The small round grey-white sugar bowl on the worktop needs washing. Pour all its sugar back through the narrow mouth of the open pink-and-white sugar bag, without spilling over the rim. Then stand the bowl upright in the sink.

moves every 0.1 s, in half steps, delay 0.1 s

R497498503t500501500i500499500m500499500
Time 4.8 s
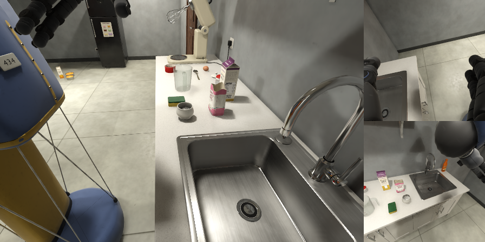C535 R453510339506551414403522506152t500408677i515590678m485590678e386389362

R498502507500498500500t500509500i500491500m500491500e501502507
R502508514500494503500t500512500i500488500m500488500e495502521
R510518526498486504500t500511500i500489500m500489500e502506528
R518530540500478506500t500502501i500499501m500499501e517510525
R525544553500470508500t500513503i500491502m500491502e532512522
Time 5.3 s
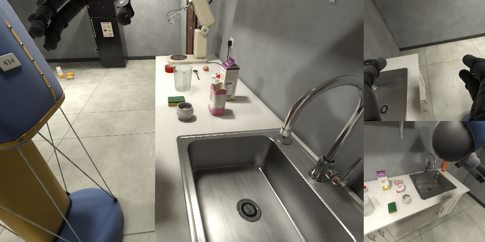C535 R455514344513551415402519497136t500420677i515578679m485578679e387390367

R529552561500466511500t500500499i500498499m500498499e536514524
R531554566501462513500t500500499i500499499m500499499e536516524
R531552569502462511500t500500499i500501499m500501499e533516521
R530550571504462510500t500517502i500489502m500489502e532516520
R528550572504460510500t500504500i500497500m500497500
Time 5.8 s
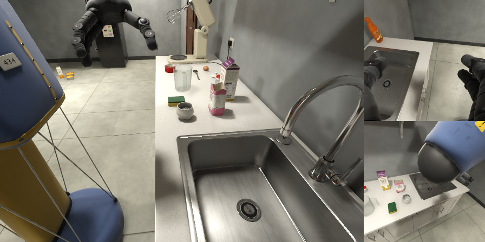C535 R465529361534553422407508465125t500427678i515574679m485574679e395394375

R528548572502460511500t500495498i500503499m500503499
R526548572502460511500
R526550572502460509500i500505499m500505499e552522498
R524548570504460507500e553524495
R524548570504462510500e544520500
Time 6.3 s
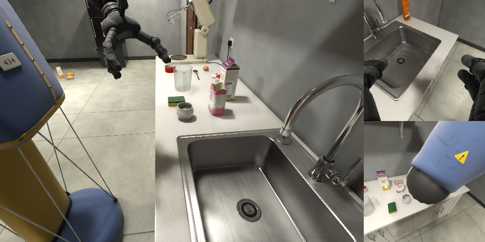C535 R473543380553558439424501435132t500422676i515576678m485576678e406400378

R520548572504460510500e566528488
R517548571502460509500e582536476
R520550569504460507500
R520550569504460507500
R514548568504460507500
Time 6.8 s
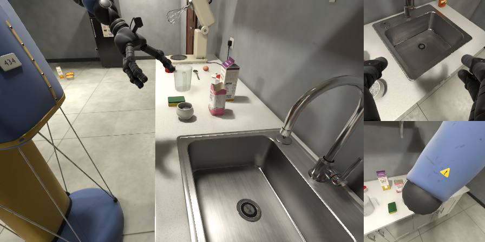C535 R479557398566565461451497413132t500422676i515576678m485576678e421408377

R511550568504460507500
R513552567504460507500e550532492
R514554566504460507500e553534489
R515556563504460507500e557538482
R515558560504460507500e563544474
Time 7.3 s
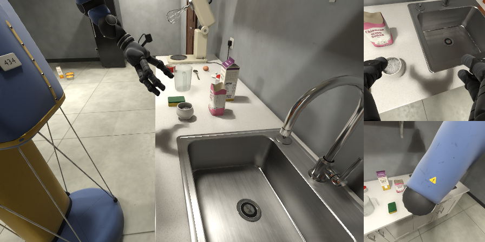C535 R483572417570570487485496401132t500422676i515576678m485576678e433416377

R515558557503460506500e571550467
R515560552503460506500e575554458
R518564546503460506500e581560444
R520562539504462504500e598578417
R519556529504466504500e605594395
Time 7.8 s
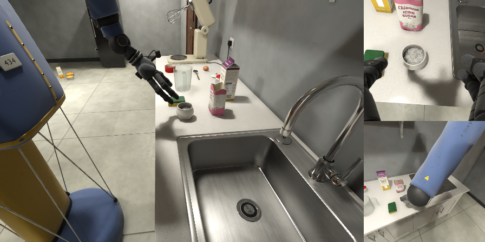C535 R488589430566574512520498402132t500422676i515576678m485576678e453431367

R515544519503474503500e587586400
R512530510503482503500e560568420
R505514506503490500500e536542445
Re520522468
R496498504500498500500
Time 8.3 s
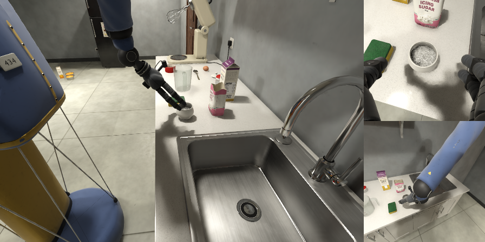C535 R491597433562575522534500406132t500422676i515576678m485576678e466445353

hold
Rt500502501
R501502501t500507501i500496500m500496500
R503508503t500506500
R508516506i500496500m500496500
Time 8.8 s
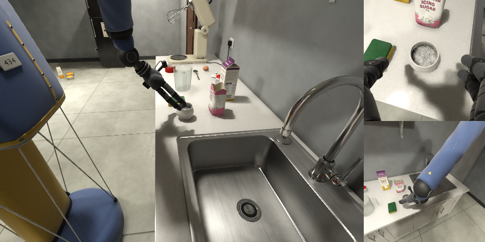C535 R491598433562576522534500406124t500427677i515574678m485574678e466446352

R514524509i500496500m500496500e527542488
R518536511t500501500i500495500m500495500e545574472
R522546512e546582473
R525552512t500503500e537570490
R526550514t500503501i500497501m500497501e533568491
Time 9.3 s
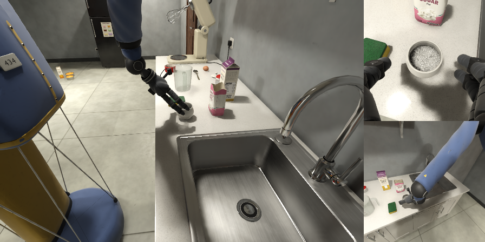C535 R497608436561576522534500406117t500429677i515568678m485568678e475461349

R524546514t500513501i500490501m500490501e538582473
R521538511t500502500i500498500m500498500e534578466
R517528506t500509500i500492500m500492500e522552480
R508518506t500494499i500505499m500505499e512528489
R503508506e506514495
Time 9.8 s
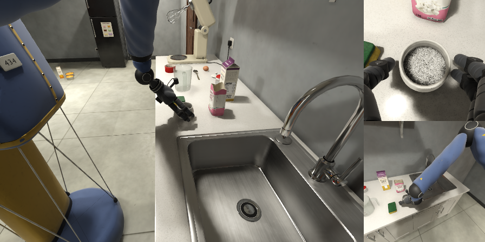C535 R503618438561576522534500406102t500437677i515561679m485561679e481475346

hold
hold
R499498501
hold
hold
R497496503
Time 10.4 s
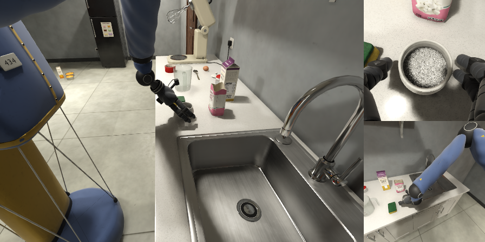C535 R503619438562576522534500406113t500431676i515567678m485567678e481476346

R496496504
R496496504
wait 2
Rt500502500i500499500m500499500
Rt500509500i500495500m500495500
Rt500508500
Rt500504500i500495500m500495500
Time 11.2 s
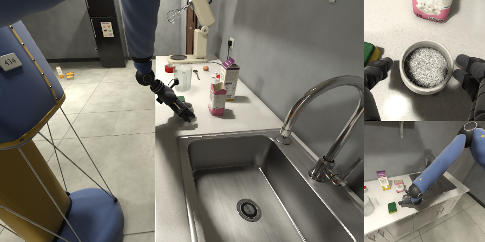C535 R503618439562575522534500406106t500436677i515565678m485565678e481476347

Ri500495500m500495500
Ri500495500m500495500
Rt500501500i500495500m500495500
Rt500503500i500495500m500495500
Rt500504500i500495500m500495500
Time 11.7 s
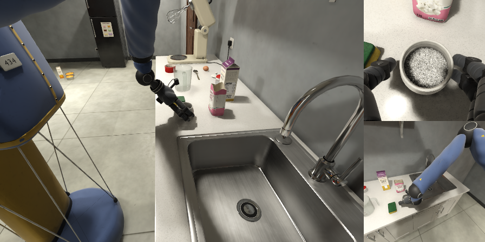C535 R503618439562575522534500406097t500438677i515558678m485558678e481476347

Rt500504500i500495500m500495500
Rt500503500i500495500m500495500
Rt500503500i500495500m500495500
Rt500503500i500495500m500499500
Rt500504500i500495500m500501500
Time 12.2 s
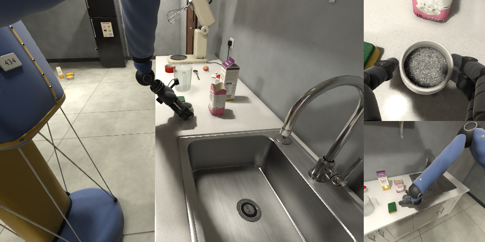C535 R503618438562575522534500406086t500443677i515551678m485552678e481476347

Rt500505500i500495500m500501500
Rt500505500i500500501
Rt500501500i500499500m500499500
Rt500508500i500493500m500493500
Rt500515498i500486498m500487499
Rt500521497i500482497m500483498
hold
R496496501t500522497i500482498m500483499
hold
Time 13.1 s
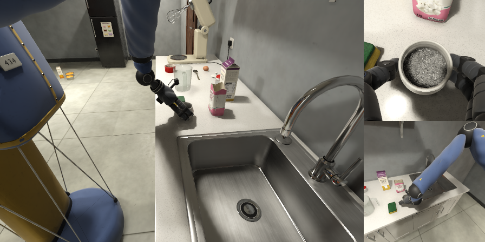C535 R503618439562576522534500406078t500448676i515548678m485550678e481476347

R497490503501500501500
R500482503m500484498
R503468503500498506500
R505454506500496511500
R512438508504494519500
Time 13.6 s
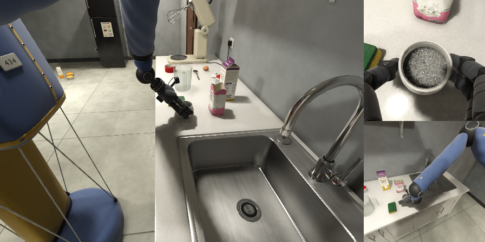C535 R503614439559577523535501406078t500448676i515548678m485550678e480472341

R515430510505492526500e484470412
R522428512503490530500e482474416
R528428518504488534500e485484424
R532432520506486536500e489494432
R536430518506486536500e492500447
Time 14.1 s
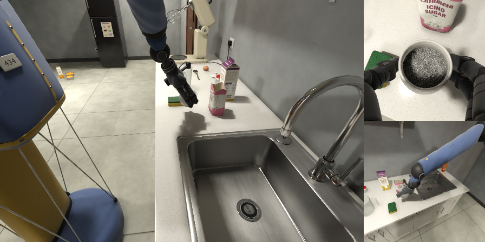C535 R508598442536589530540514410078t500449676i515548678m485550678e476465322

R540434517506486536500e497506467
R543434517506486536500
R549438517506486536500
R555446518504488534500
R555456515504488531500
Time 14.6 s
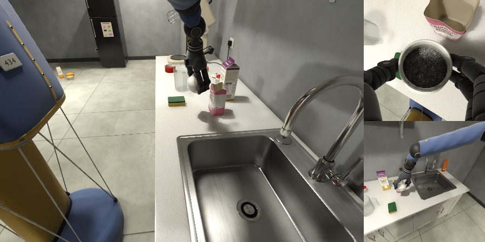C535 R519582446502593536544532416078t500449676i515548678m485550678e476466320

R550466513505490526500
R538476511504492519500
R527484508501494513500
R513490505501498507500
hold
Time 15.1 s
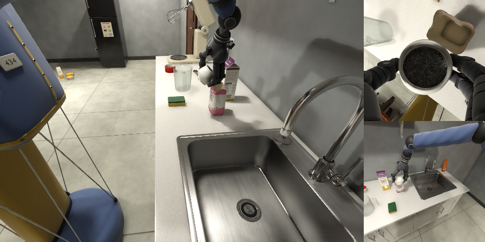C535 R530576449482591538543542420078t500449676i515548678m485550678e478469328

hold
R499496501
hold
hold
hold
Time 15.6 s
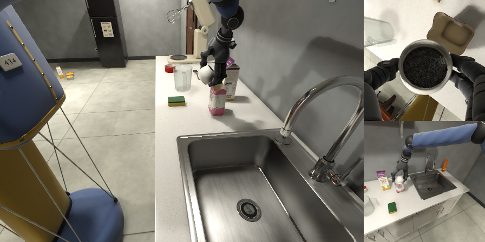C535 R530576449481590539543543420078t500449676i515548678m485550678e478470327

hold
hold
hold
hold
hold
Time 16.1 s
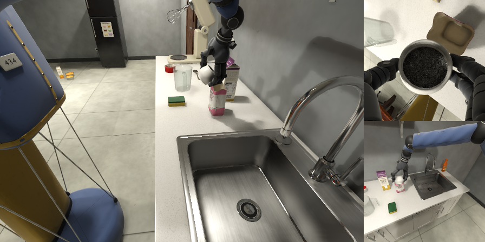C535 R530576449482590539543543420078t500449676i515548678m485550678e478469327

hold
hold
hold
hold
hold
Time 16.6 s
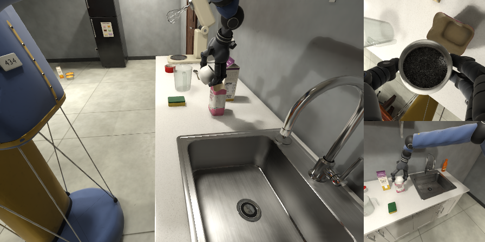C535 R530576449482590539542543420078t500449676i515548678m485550678e478469327

hold
hold
R500496503500500506500
R501498504499502514500
R501502507498506524500
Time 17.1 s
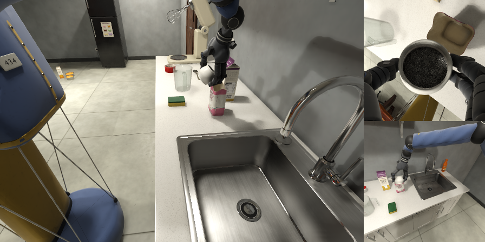C535 R531576449479590539541544420078t500449676i515548678m485550678e479471329

R502504509499508531500
R505500509500508535500
R508496506501508537500
R507494507501508537500
R505494506502508534500
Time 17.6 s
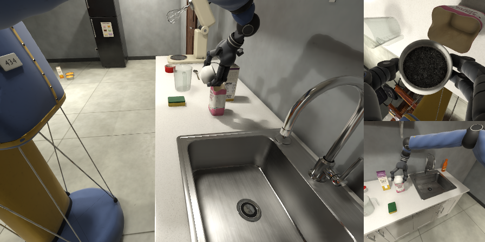C535 R532577451456580541521553418078t500449676i515548678m485550678e483480339

R504494504500508527500
R504496502501506521500
R501496501502504517500
R503498503502502517500
R503496503502504517500
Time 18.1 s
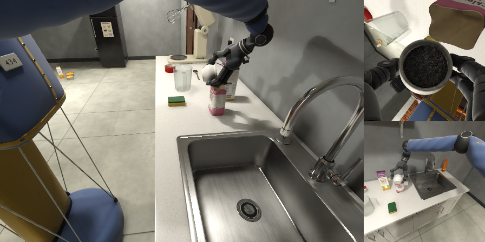C535 R534576451443568545504557418078t500449676i515548678m485550678e485487346

R503498503502504517500
R503498500502504514500
R503498503502504514500
R503496503502504517500
R501498501502504517500
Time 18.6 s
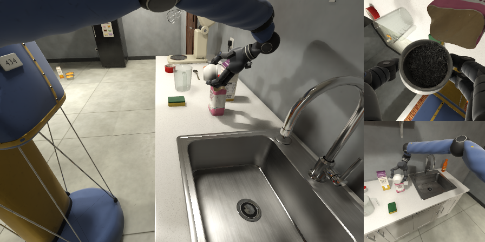C535 R535576451435558549492558419078t500449676i515548678m485550678e486493350

R503498500504504516500
R503496500504504516500
R503496500504504516500
R503496503501504516500
R503498503502504517500
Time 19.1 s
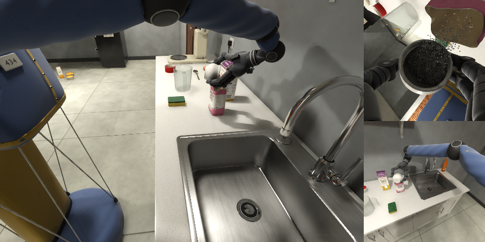C535 R537576451429547553480559421078t500449676i515548678m485550678e487499353

R503496503504504516500
R503498500504504516500
R503496500504504516500
R503496500504504516500
R503496500504504516500e504544504
